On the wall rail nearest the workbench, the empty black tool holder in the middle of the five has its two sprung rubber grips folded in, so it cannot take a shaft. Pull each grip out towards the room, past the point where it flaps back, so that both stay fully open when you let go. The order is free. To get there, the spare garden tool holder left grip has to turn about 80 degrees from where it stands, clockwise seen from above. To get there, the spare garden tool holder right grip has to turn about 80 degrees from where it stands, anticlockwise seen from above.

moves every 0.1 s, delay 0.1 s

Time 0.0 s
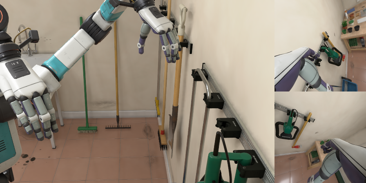C528 R445583374500600500573500432093t515490622i521603619m504605623r487605619l472601598e362548340 L512571443500600500427500568093t515510622i521397619m504395623r487394619l472399598e458571515

hold
R499500500 Lt507496501i500497499m500499500
Lt534477501i501491496m500490498r500496499
Lt556447489i503477487m500481494r498486493l497496497
L499499500t550422469i505471479m500465482r497476485l494491493
Lt514414455i504474478m500470481r496471477l491485487
Lt485435462r497479481l492486485
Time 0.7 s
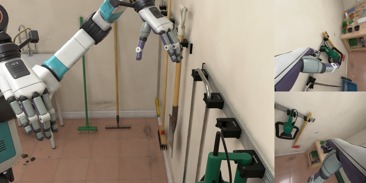C528 R445583374500600500573500432093t515490622i521603619m504605623r487605619l472601598e362548340 L512571443500600500427500568063t578446604i525369603m504366612r485375609l467392594e458571515

Lt480468481i501497497m501491491r498494494l495494494
Lt488491496i500503503r499499499l498498497
Lt494503506i501510510m500515512r500508508l500502502
Lt491511514i503512511m500571523r503548522l502519514
Lt483517516i502522516m501608490r507596502l510561516
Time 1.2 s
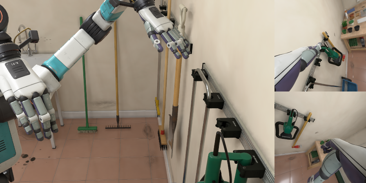C528 R445583374500600500573500432093t515490622i521603619m504605623r487605619l472601598e362548340 L512571443500600500427500568021t558401580i527368601m504363609r483367602l461383586e458571515

Lt478516512i501518512m501593459r508596471l517580490
Lt483511505m501546458r507560456l516565469
Lt492506502i500506503r503520464l513530465
Lt497503499m500503491l506507485
Lt499503501m500502493r500500493l502501495
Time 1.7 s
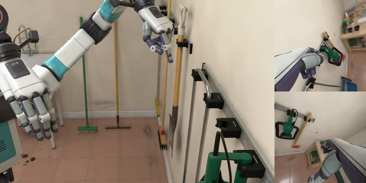C528 R445583374500600500573500432093t515490622i521603619m504605623r487605619l472601598e362548340 L512571443500600500427500568000t534420594i529388615m505469581r492473574l481471570e458571515

L502503499500497501500r500501497l501501497
L507507496501492502500t500502501r500501497
L509511493501487504500t499501500r500501498l501500498
R499499501 L511513492501484505500t500500499
L515515491501482505500l501499499
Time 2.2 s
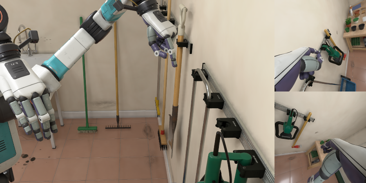C528 R444583374500600500573500431093t515490622i521603619m504605623r487605619l472601598e362548340 L515575440495600500418496558000t532422594i529389616m505471574r492474568l481472566e458568511

L517516491501482504500
L516516491501482504500l501500499
L513515493501482505500
L512515493501483505500
L514517490502483505500
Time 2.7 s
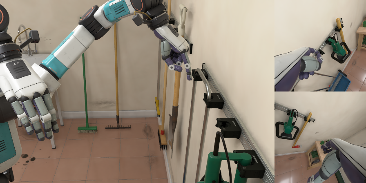C528 R445583374500600500573500432093t515490622i521603619m504605623r487605619l472601598e362548340 L523584436485599499405486526000t533422594i529389616m505471574r492474568l481472565e460562503

R501500498 L516518489502483505500
L516517490501483504500
L514517493501482504500
L513517495501482505500
L513517495501483505500
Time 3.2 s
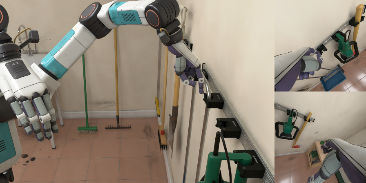C528 R445583374500600500573500431093t515490622i521603619m504605623r487605619l472601598e362548340 L531594431477597496403476493000t533422594i529389616m505471574r492474568l481472564e464558490

L514518494501483505500
L514518494502482505500
L514518495502482504500e514508477
L513518496501483504500e516512479
L513519496501483505500e514511477
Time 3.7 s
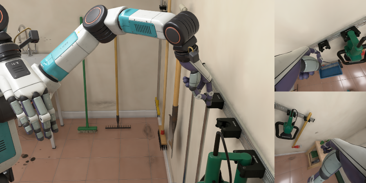C528 R445583374500600500573500431093t515490622i521603619m504605623r487605619l472601598e362548340 L539604427470595489414468461000t533422594i529389616m505471574r492474568l481472564e471561477

L512516496501485504500
L509512497501488503500
L504506499501493502500
L501502500
hold
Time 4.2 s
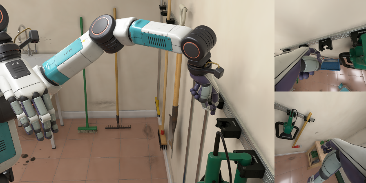C528 R445583374500600500573500432093t515490622i521603619m504605623r487605619l472601598e362548340 L544610426467593484426464443000t533422594i529389616m505471574r492474568l481472564e475564469

hold
L501499499
L507501497
L514503495e510513487
L518505495e511517483
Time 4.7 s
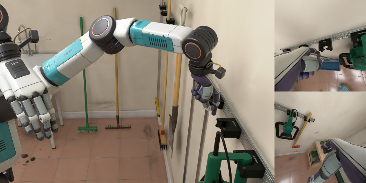C528 R445583374500600500573500432093t515490622i521603619m504605623r487605619l472601598e362548340 L546611425467593484426464443000t533422594i529389616m505471574r492474568l481472564e477567465

L518507497
L513508497
L507508498
R498499500 L503509500
L502509501
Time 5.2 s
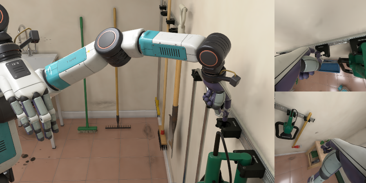C528 R445583374500600500573500432093t515490622i521603619m504605623r487605619l472601598e362548340 L554615423466593484426464443000t533422594i529389616m505471574r492474568l481472564e480572459

R499500501 L500509503
L500509503
L499508504
L499508504
L500508504
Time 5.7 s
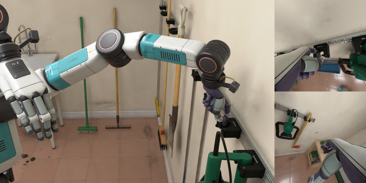C528 R445583374500600500573500432093t515490622i521603619m504605623r487605619l472601598e362548340 L554620425467593484426464444000t533422594i529390616m505471574r492474568l481472564e481573462

L500508505
L500505504
hold
Li499498499
Li499497499
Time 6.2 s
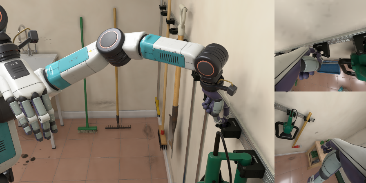C528 R445583373500600500573500431093t515490622i521603619m504605623r487605619l472601598e362548340 L554622425468593485425465444000t533422594i529392616m505471574r492474568l481472564e481573464

R500499502 Li499497499
L497501503499499503500i498497499
L494500503499499505500
L492499504500499507500i497498499
L490499504500499508500i495501500
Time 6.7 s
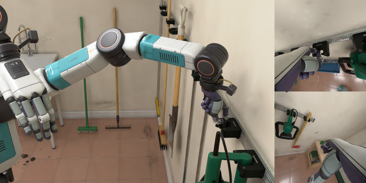C528 R445583373500600500573500432093t515490622i521603619m504605623r487605619l472601598e362548340 L553622425464592484426461445000t533422594i532386614m505471574r492474568l481472564e481573463

R499499502 L488499503500498508500i495503502
R498499502 L486499503500498508500i494503502
L485499503500498508500i491506504
L484500503501498508500i489508506
L484500503501498507500i487513509
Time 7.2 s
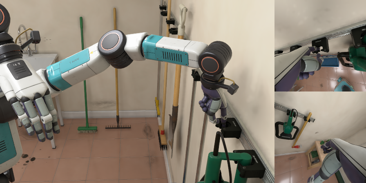C528 R446583373500600500573500432093t515490622i521603619m504605623r487605619l472601598e362548340 L549620425455588484430454445000t533422594i540374605m505471574r492474568l481472564e481574461

L482501503500497506500i484517512
L480501503i483521514
L478501503i481525517
L477501502i478530519
L475501502i476538523
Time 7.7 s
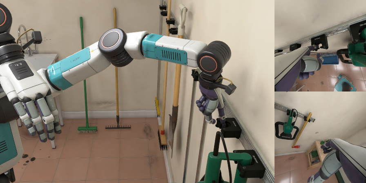C528 R447583373499600500573500432093t515490622i521603619m504605623r487605619l472601598e362548340 L546620425452587484431452446000t533422594i543367597m505471574r492474568l481472564e480573464

L472501503i477542524
L469500503i476548525
L465499503i473552525
L460498503i472549524
L466490503i499502501
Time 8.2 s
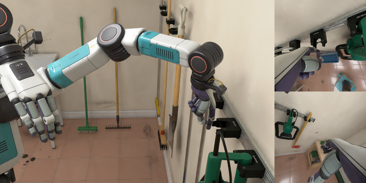C528 R445583374500600500573500431093t515490622i521603619m504605623r487605619l472601598e362548340 L535620425451586484432451445000t533422594i520408620m505471574r492474568l481472564e477569473

L471489502i505482497
L470484502i507480496
R500500500 L467479503i507487496
L470478503i506494497
L479484503t500500501
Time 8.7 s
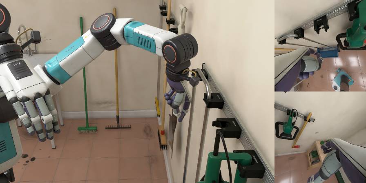C528 R445583374500600500573500432093t515490622i521603619m504605623r487605619l472601598e362548340 L518612426450585483434450444000t533422594i526391617m505471574r492474568l481472564e471564484

L492492501
L500498500
Li500499500
hold
hold
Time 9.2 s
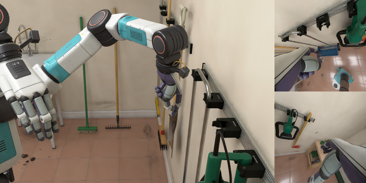C528 R445583374500600500573500432093t515490622i521603619m504605623r487605619l472601598e362548340 L515609426450585483435450444000t533422595i529390615m505471574r492474568l481472564e470563485

hold
L500500500
hold
hold
hold
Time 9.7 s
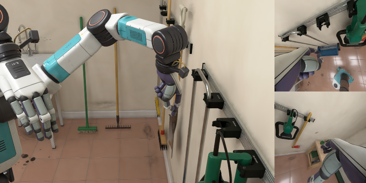C528 R445583374500600500573500432093t515490622i521603619m504605623r487605619l472601598e362548340 L514609426450585483435450444000t533422595i529389615m505471574r492474568l481472564e470563485

L499499501
hold
hold
hold
hold
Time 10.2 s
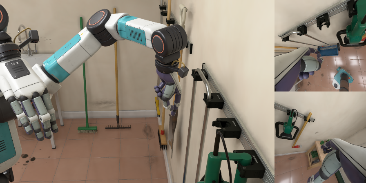C528 R445583374500600500573500432093t515490622i521603619m504605623r487605619l472601598e362548340 L514609427450585483435450444000t533422595i529389615m505471574r492474568l481472564e470563485

hold
hold
hold
hold
hold
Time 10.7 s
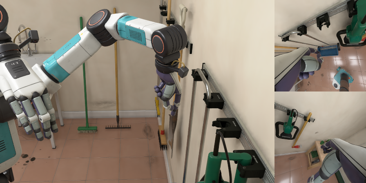C528 R445583374500600500573500432093t515490622i521603619m504605623r487605619l472601598e362548340 L514609427450585483435450444000t533422595i529389615m505471574r492474568l481472564e470563485

done
